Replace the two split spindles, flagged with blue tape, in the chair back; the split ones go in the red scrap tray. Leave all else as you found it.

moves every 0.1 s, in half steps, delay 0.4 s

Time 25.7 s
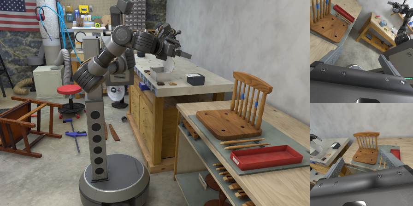C521 R529540512574530560563501422110e431562486 L535561683507546412411463473110e484559777

hold
B498500496
B493500487
B485500474
R492498497 B477501461
R489498494 L492496494 B471501449
B466502440
R496500498 B463502434
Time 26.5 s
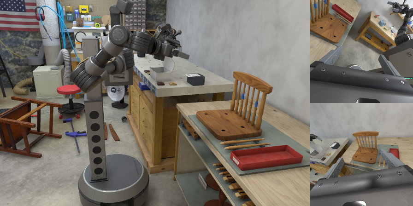C521 R524540510575531558561501421110e427562485 L535561680505546411411462476110e485559775

L501500502 B460503429
R497498503 B458503427
B457503426
B459503430
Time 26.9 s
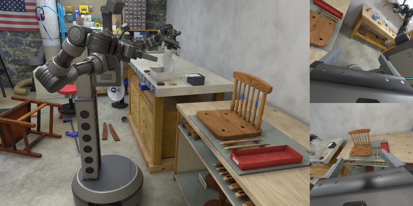C521 R488540492584530545547501412110e393562484 L527561658490546412408463491110e494559763

B461503433
B465502440
B470502449
B476501459
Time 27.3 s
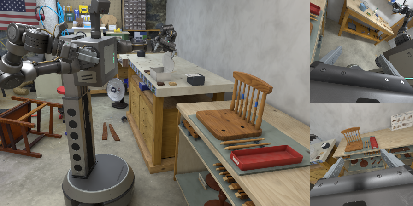C521 R436540479592530525526501404110e343562493 L512560632471546416408463511110e503559741

R506500500 L504502502 B483501471
R508500501 B490501484
R511500501 L505502503 B498500494
B507500499
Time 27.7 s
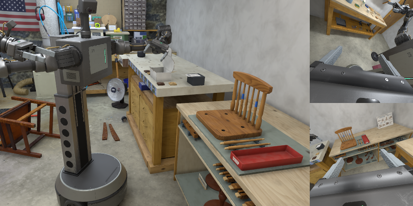C521 R394540477595530509509501400110e302562508 L495560615457546423411463528110e506559722

L506502500 B516500499
B525500498
B533500498
B540500498
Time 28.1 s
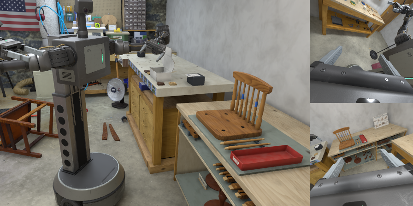C521 R385540478595530505505501400110e290562514 L491560612454546424412463531110e506559717

B548500498
B554500498
B559500499
B564500500
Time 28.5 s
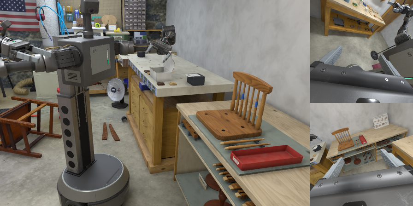C521 R396540474595530505505501400110e300562510 L502560607454546424412463531110e515559714

B566500500
B568500500
B569500500
B569500500
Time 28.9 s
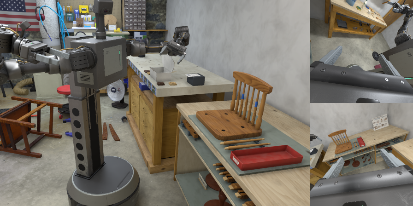C521 R419540464595530505505501400110e321562502 L525560598453546424413463531110e537559705

B566500500
B564500500
B561500500
B555500500
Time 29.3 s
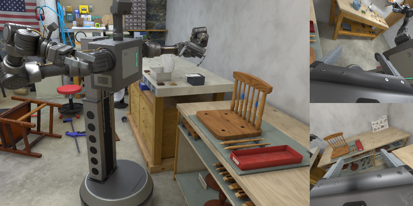C521 R447540453595530505505501400110e349562491 L553560587453546425413463531110e565559694

B549500500
B541500500
B534500500
B526500500
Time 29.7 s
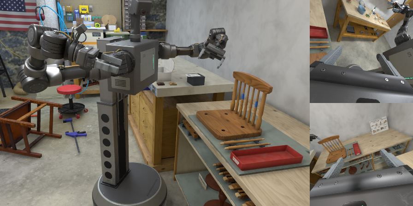C521 R473540443595530505505501400110e375562481 L579561576453546425413463531110e591559683

B517500500
B508500501
B502500507
B499500521
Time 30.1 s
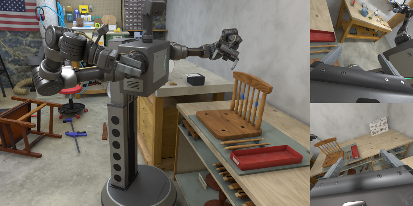C521 R489540436595531505505501400110e393562474 L596561570453546425413463531110e609559676

B499500538
R507500502 L504500505 B500500553
B501500561
B500500566
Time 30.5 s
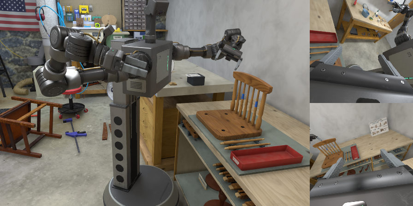C521 R493540435595530506506501400110e398562472 L598561570454546424412463530110e613559675

L498500501 B500500564
R496498501 B500500557
B500500545
B500500531
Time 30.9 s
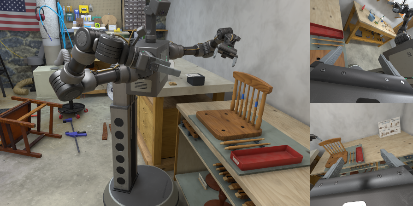C521 R520540440593530521522501402110e417562461 L601561590467546418409463516110e600559693

L500500497 B500500514
R495500497 L499500496
hold
hold
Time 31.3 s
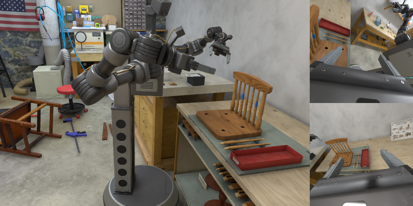C521 R544540448588530536537501407110e441562451 L600561609481546413407463501110e581559712

hold
hold
R501500502
hold
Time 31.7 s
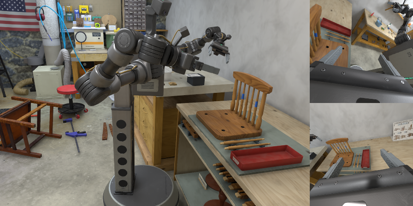C521 R545540448588530537538501408110e444562451 L600561610482546413407463500110e578559715

hold
hold
hold
R515506505497498497460 L515506495503500497460
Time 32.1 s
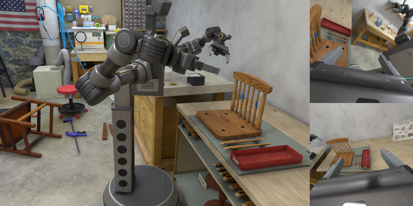C521 R545540449588530537538501408110e444562451 L600561610482546413407463500110e578559715

R530516511493494495460 L532512488509498495460
R554532514491490492460 L557520477518496490460
R574542521487488488460 L579528472525494486460
R584552530485486486460 L593534470528494484471e532432433
R584554539488486486467 L598536473528494481500e525422428
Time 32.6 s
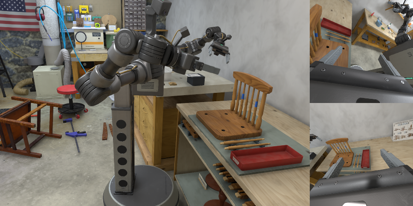C521 R546540449588530537539500408108e445563450 L601561610482547413407463499110e579559714

R579556548491488487500 L601534479531492478500
R575558554494490487500 L598530485531490478500e517432419
R574560558495490488500 L593526489529490478500e513434417
R569560559498492489500 L587520494527492479500e506446424
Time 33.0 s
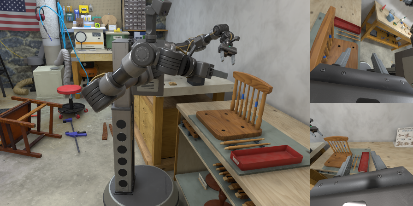C521 R561548454587527542546488412050e452568447 L616567605489561422404472491056e585548703

R566560565499494490500 L567514498521494485500
R563560567502494490500 L543508500514496488500
R561558568502496490500 L520502501
R561560571503496492500e558496482 L507500502
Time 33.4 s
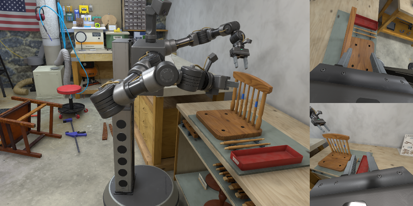C521 R577561465585521548552479417031e460572443 L637573601503577436402489482055e589533686

R560558573505498493500e571490481
R558558574505498493500e585470479
R557560575505500493500e605446478
R554560575506500495500e627446485
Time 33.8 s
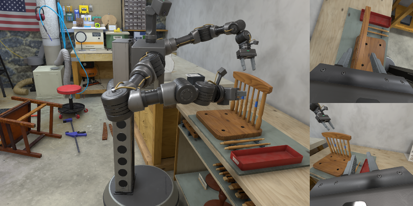C521 R591573478584515552554476419031e469572440 L647575601512583445402500479055e589528676

R554560578507500496500e643464498
R555558579507502496500e645496510 Le500500500
R553558581509502498500e635526521
R550560583509502498500e624550531
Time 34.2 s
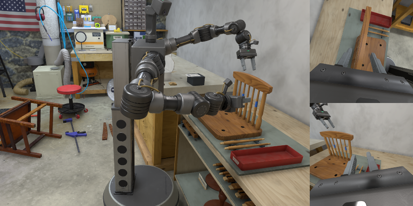C521 R604585494584509554554476420031e487566435 L647575601512583445402500479055e589528676

R549556585509504498500e620556542
R548554583510504499500
R546552584508504501500
R545554586508504501500
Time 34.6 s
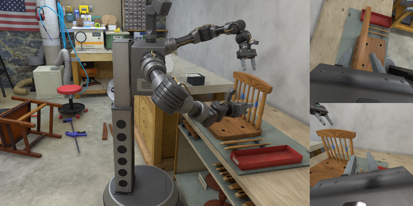C521 R615598510584504554553479418031e516564437 L647575601512583445402500479055e589528676

R545552586510506502500
R542552585510506505500e576562577
R539552591508506506500e569564583
R536552591508506506500e560560585
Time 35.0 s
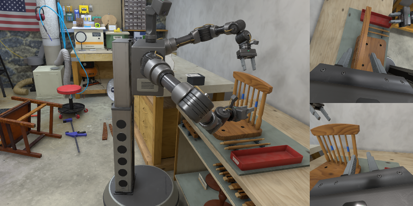C521 R626610528585500552551484416031e540576447 L647575601512583445402500478055e589528676

R533550588509508508500
R531544579508508506500
R522534560507504505500
R514522538505502503500
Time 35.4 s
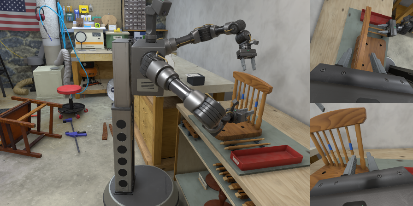C521 R635621547587499549548491413031e556590463 L647575601512583445402500479055e589528676

R506512516501502502500
R500504506
hold
hold
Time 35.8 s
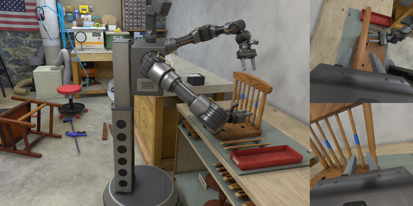C521 R641631563589499545545499411031e565601480 L647575601512583445402500479055e589528676

L502512493
L504526483
L505546469
R502500499 L507558459
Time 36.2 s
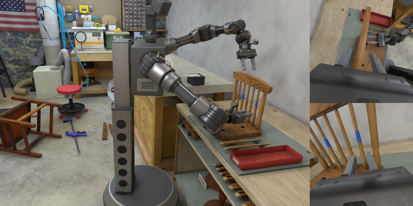C521 R642632566590500544544500410031e565603482 L647575601512583445402500479055e589528676

L507560459
L505550466
L503532479
L501518489
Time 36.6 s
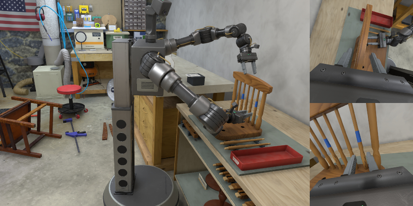C521 R642632566590500544544500410031e565603482 L648582596512583445402500479055e591531674

hold
hold
hold
L500498500502500499460
